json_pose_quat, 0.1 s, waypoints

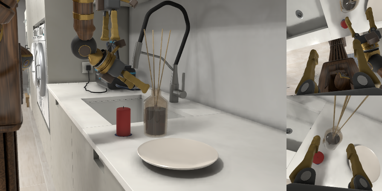R 477 -168 173, 81 8 -57, 9 -100 0, 78. L 428 -47 324, 0 0 -100, 0 -100 0, 100. Camera 124 -994 303, 41 90 -18, 91 -41 1
{"right": {"position": [0.477, -0.168, 0.173], "rotation": [0.024, -0.886, -0.041, -0.461], "gripper": 0.078}, "left": {"position": [0.428, -0.047, 0.324], "rotation": [0.002, -1.000, 0.000, 0.001], "gripper": 0.100}}

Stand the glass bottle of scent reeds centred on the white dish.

{"right": {"position": [0.482, -0.171, 0.176], "rotation": [0.027, -0.884, -0.048, -0.464]}, "left": {"position": [0.428, -0.046, 0.324], "rotation": [0.001, -1.000, 0.000, 0.000]}}
